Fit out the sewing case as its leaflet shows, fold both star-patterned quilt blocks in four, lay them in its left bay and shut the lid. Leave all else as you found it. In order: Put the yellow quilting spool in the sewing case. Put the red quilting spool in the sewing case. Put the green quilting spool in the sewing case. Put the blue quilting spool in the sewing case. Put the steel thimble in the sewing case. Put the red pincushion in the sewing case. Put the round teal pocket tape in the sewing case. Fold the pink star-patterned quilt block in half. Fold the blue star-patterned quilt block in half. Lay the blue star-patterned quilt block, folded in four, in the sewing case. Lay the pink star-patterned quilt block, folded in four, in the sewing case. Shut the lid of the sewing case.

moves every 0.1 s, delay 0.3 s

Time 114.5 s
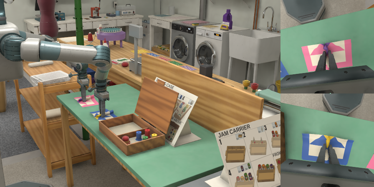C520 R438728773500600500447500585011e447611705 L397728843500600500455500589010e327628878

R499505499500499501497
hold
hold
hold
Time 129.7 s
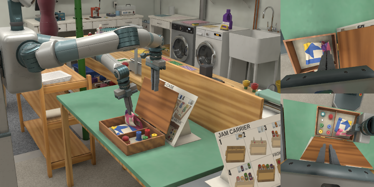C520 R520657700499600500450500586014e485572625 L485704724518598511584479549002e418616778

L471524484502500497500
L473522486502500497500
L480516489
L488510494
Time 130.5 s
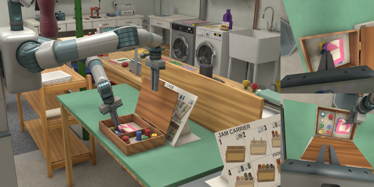C520 R520657700499600500450500586014e485572625 L467719714525596515583471548002e416626776

L499500501500500499500
hold
R498500501
R497500501
hold
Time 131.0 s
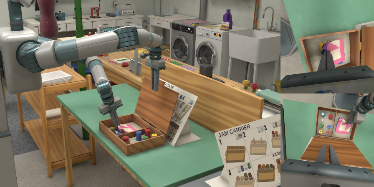C520 R520657700499600500450500586014e485572625 L467720714525596515583471548002e416626776

hold
hold
R499500500500500500540 L499500500500500500512
R499500500500500500540
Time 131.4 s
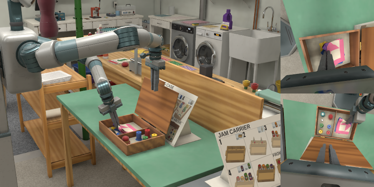C520 R520657700499600500450500586014e485572625 L467720714525596515583471548002e416626776

R498500500500500500540
R498500500500500499540
R498500500500500499521
hold
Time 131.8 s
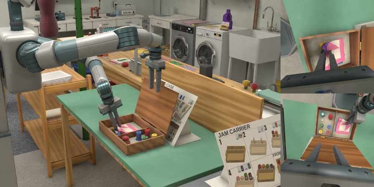C520 R520657700499600500450500586069e485572625 L467720714525596515583471548014e416626776

R499499502 L497500500
R502495508 L489496495
R505489516 L481491491e502492501
R510482527 L477479489
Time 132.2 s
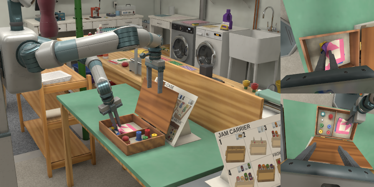C520 R520657700500600500450500586096e484572625 L467720714525596515583471548014e416626776

R513476536 L478468492
R516472542 L480462503499498501500
R516472543 L480463517498496503500
R514476537 L476469535496493505500
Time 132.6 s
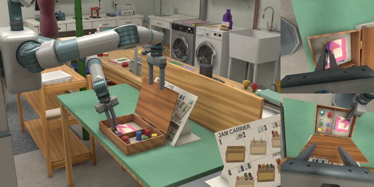C520 R523653706500600500450500586096e485571630 L461715711526596515583470548014e417624777

R509482528501500499500 L473475548495491507500
R505489515 L470479556494490508500e469483558
R501495506e497497512 L470480558494489508500e462482559
L469480558494489508500e459483558
